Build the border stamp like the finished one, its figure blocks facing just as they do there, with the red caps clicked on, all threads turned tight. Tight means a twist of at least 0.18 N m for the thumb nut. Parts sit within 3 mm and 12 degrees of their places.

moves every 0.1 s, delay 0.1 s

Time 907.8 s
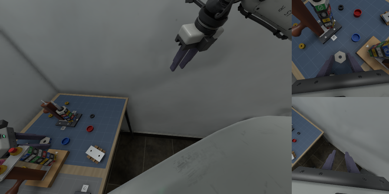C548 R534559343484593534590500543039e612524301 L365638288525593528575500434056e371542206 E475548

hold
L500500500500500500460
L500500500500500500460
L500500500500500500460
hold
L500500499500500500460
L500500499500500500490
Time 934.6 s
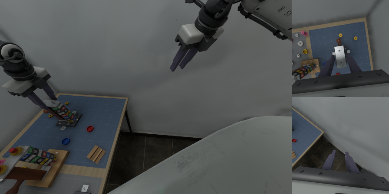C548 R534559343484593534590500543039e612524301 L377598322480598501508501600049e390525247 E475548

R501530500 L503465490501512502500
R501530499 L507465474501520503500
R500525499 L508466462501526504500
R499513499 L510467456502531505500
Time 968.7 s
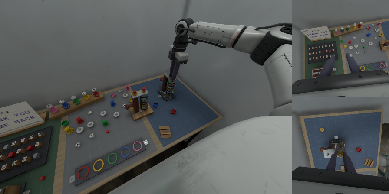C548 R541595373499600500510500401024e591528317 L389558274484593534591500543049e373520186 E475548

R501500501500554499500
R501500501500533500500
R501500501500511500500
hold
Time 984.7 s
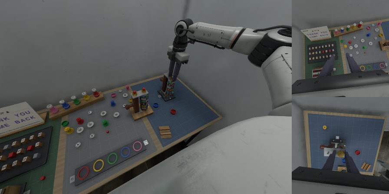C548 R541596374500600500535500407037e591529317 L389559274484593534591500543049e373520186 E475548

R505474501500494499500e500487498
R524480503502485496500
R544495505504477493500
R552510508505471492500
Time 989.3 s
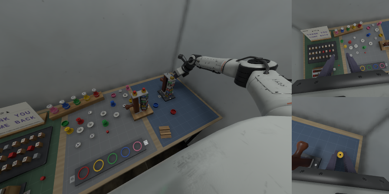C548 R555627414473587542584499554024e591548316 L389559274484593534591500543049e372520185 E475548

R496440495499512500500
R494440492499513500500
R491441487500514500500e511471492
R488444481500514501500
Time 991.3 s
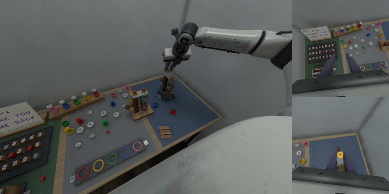C548 R535588386493587550599500514024e602527310 L389559274484593534591500543049e372520186 E475548

R500509499
R500510499
R499510500
R500509500
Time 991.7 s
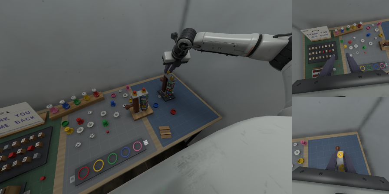C548 R536592386494587550599500513024e602529310 L389559274484593534591500543049e372520185 E475548

R500506500
hold
hold
R499503499499500500510
hold
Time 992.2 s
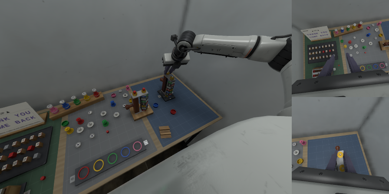C548 R536594386494586550599500513024e602529311 L389559274484593534591500543049e372520186 E475548

hold
hold
R500499501499500500500
R501500500491500499500e490493506
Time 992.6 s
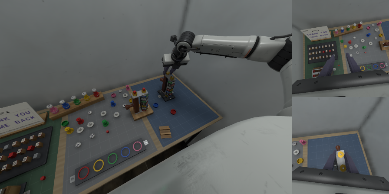C548 R535595386494587549599500513034e602530311 L389559274484593534591500543049e373520186 E475548

R501501499482500498500
R500501499478500497500
R500501498477500497500
R500500497477500497500
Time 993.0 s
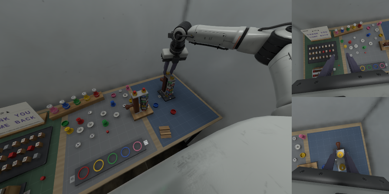C548 R536595386497597524599500513034e593527316 L389559274484593534590500543049e373520186 E475548

R500500497480497497500
R499500499488478497500
R500500500496459499500
R501499501500451500500
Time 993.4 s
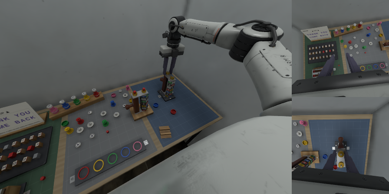C548 R535595385500600499593501536034e577527322 L389559274484593534591500543049e373520185 E475548

R502500501501449500500
R500500500501448500500
R500500500500449500500
R501500500500449500500
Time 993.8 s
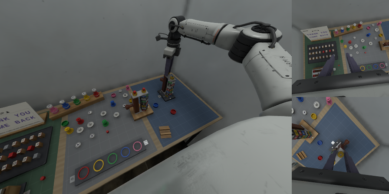C548 R535595385500600500541500591034e577528322 L389559274484593534591500542049e373520186 E475548

R500500500500449500500e500499500
R500500500500449500500
R500500501500449501500
R501500500500449501500
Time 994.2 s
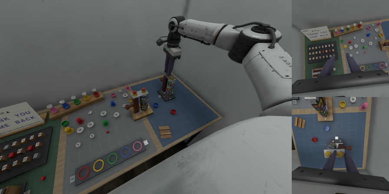C548 R536595385500600500465500594034e577528322 L389559274484593534591500543049e373520186 E475548

R501500500500449500500
R500500500500449500500
R499500500500449500500
R500501500500448500500
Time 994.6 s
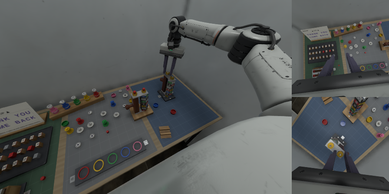C548 R536595385499600500409499541034e578529322 L389559274484593534591500543049e373520185 E475548

R500501500500452500500e499498500
R500500500500471500500
R500499500500490500500
hold
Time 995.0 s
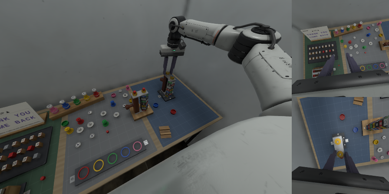C548 R536595385499600500401499487034e577529322 L389559274484593534591500543049e373520186 E475548

hold
R500500500500500499466
hold
hold
hold
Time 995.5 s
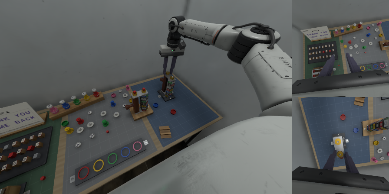C548 R536595385500600500401500486034e577529322 L389559274484593534591500543049e373520186 E475548

hold
hold
R499500500500504501500
R499500500500524501500
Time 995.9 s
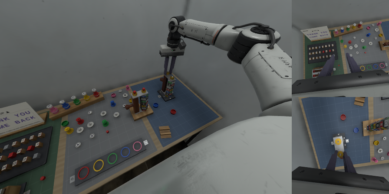C548 R536595385500600500401500486024e577529322 L389559274484593534591500543049e372520186 E475548

R499500500500545500500
R499500500500553500500
R499500500500555500500
R499500500500555500500
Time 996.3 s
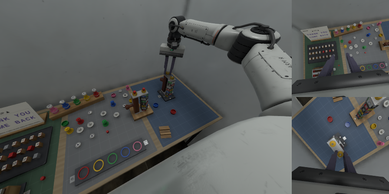C548 R536595385500600500409500541024e577529322 L389559274484593534591500543049e372520186 E475548

R499500500500555500500
R499500500500556499500
R499500500500556499500e499495499
R499500500500555500500
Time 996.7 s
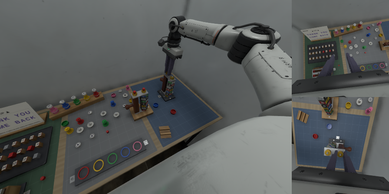C548 R536595385500600500471500596024e577529322 L389559274484593534591500543049e372520186 E475548

R499500500500555500500
R499500500500555500500
R499500499500555500500
R499500499500555500500
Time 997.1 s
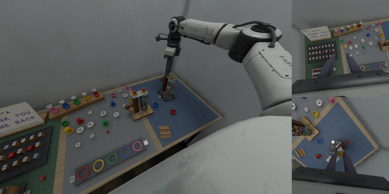C548 R536595385500600500552500585024e577528322 L389559274484593534591500543049e372520186 E475548

R499500499500556500500
R499500499500556499500
R499500499500555499500e498496500
R499500499500555500500
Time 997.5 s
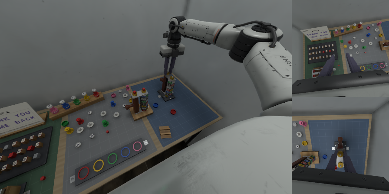C548 R536595385500600500599500517024e577527322 L389559274484593534591500543049e372520185 E475548

R499500499500555500500
R499500499500555500500
R499500499500555500500
R499500499500555500500
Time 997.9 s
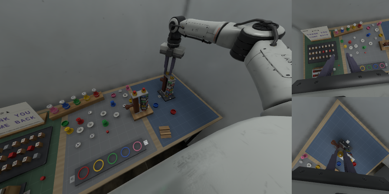C548 R536595385500600500578500437024e577526322 L389559274484593534591500543049e372520185 E475548

R498500499499556500500
R498500499499556500500e497495500
R498500499500555500500
R498500500500555500500
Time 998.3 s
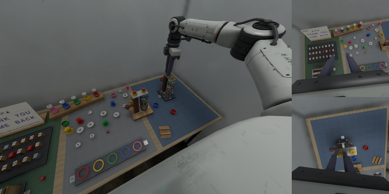C548 R536595385500600500504500400024e577525322 L389559274484593534591500542049e372520186 E475548

R498500500500551500500
R498500500500532500500
hold
hold
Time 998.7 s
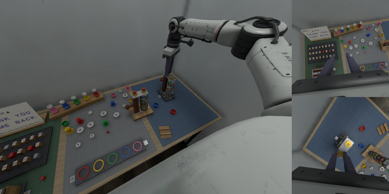C548 R536595385500600500439500420024e576525322 L389559274484593534591500542049e372520186 E475548

hold
R499500500500500500510
hold
hold
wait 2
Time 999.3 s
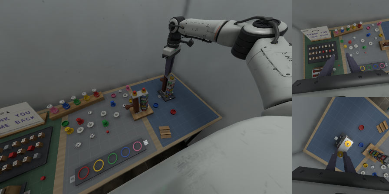C548 R536595385500600500438500422028e577525322 L389559274484593534591500543049e372520186 E475548

R500501500
R500501500500486500500
R500500500500463500500
R501500500500448500500
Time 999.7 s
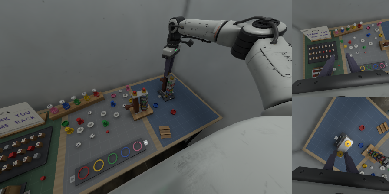C548 R535596385500600500445500417034e576525322 L389559274484593534591500543049e372520185 E475548

R501500500500443500500
R500500500500442500500
R500500500500442500500
R500500500500442500500
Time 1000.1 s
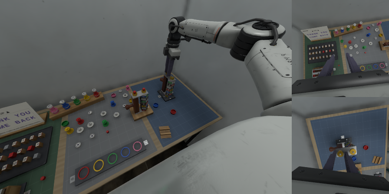C548 R536596385500600500525500403034e577526322 L389559274484593534591500543049e372520185 E475548

R500500500500442500500e500500500
R500500500500442500500
R500499500500442500500
R501500500499442500500
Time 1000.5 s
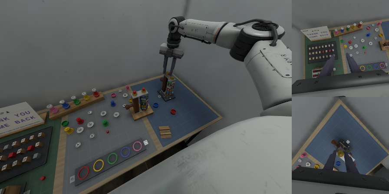C548 R535595385500600500591500459034e577526322 L389559274484593534591500543049e373520186 E475548

R500500501500443501500
R499500500500443501500
R500500499500442500500
R500500500500442500500e499498500
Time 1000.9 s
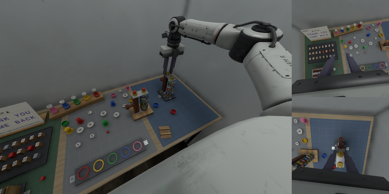C548 R536595385500600500590500544034e577528322 L389559274484593534591500543049e372520186 E475548

R501501500500442500500
R500500500500442500500
R500500500500442500500
R500500500500442500500
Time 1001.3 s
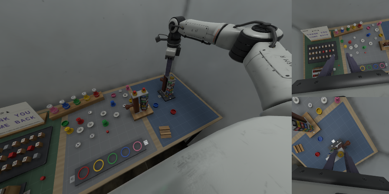C548 R536595385500600500522500597034e577528322 L389559274484593534591500543049e373520186 E475548

R500500500499443500500
R500500500499443500500
R500500500500442501500
R500500500500442501500
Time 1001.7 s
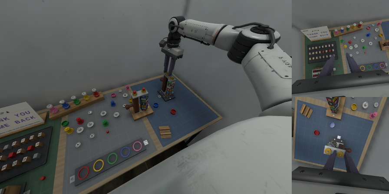C548 R536595385500600500439500579034e577529322 L389559274484593534591500543049e373520186 E475548

R500500500500442500500
R500500500500442500500e499498500
R500500500500442500500
R500500501500455500500
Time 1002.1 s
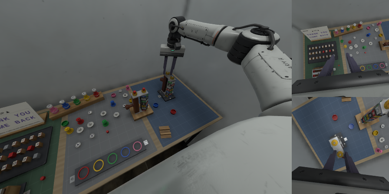C548 R536595385500600499400500503034e577529322 L389559274484593534591500543049e373520186 E475548

R500501500500479500500
R500500500
hold
hold
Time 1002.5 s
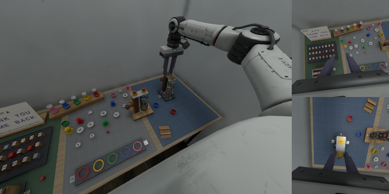C548 R536595385500600500407500463034e577529322 L389559274484593534591500543049e372520186 E475548

R500500500500500500466
hold
hold
hold
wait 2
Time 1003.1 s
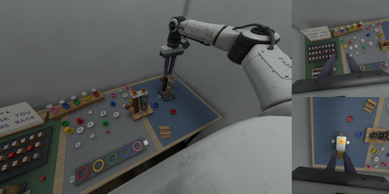C548 R536595385500600500407500463024e577529322 L389559274484593534591500543049e372520186 E475548

R499500500500513500500
R499500500500537500500
R499500500500553500500
R499500500500557500500
